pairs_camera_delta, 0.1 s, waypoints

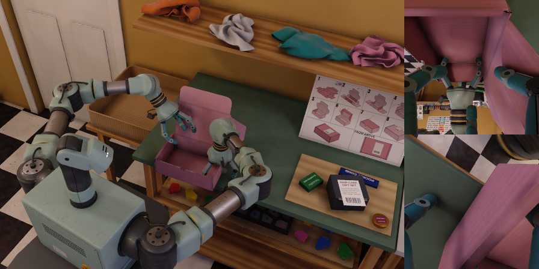R 61 149 1610, -5 71 70, -93 -29 23, 112, tips 0 -64 147, 55 32 146, -55 32 146. L -71 -8 1585, 56 74 38, -4 -44 90, 79, tips 0 45 147, 42 -24 146, -42 -24 147. Base. Camera 1237, 2 -72 -69

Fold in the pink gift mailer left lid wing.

R: position x=+3 y=+17 z=+12 rotation rx=-0.5 ry=+0.1 rz=-0.5 grip=-15 thumb thumb_x=+0 thumb_y=-2 thumb_z=+0 index index_x=-11 index_y=-8 index_z=+3 middle middle_x=+0 middle_y=+2 middle_z=+1 | L: position x=-41 y=+27 z=-43 rotation rx=-0.1 ry=+0.0 rz=+0.1 grip=+3 thumb thumb_x=+0 thumb_y=+5 thumb_z=-1 index index_x=+1 index_y=+0 index_z=+0 middle middle_x=-1 middle_y=-1 middle_z=+0 | base forward=+0 left=+0 turn_left=+0.1
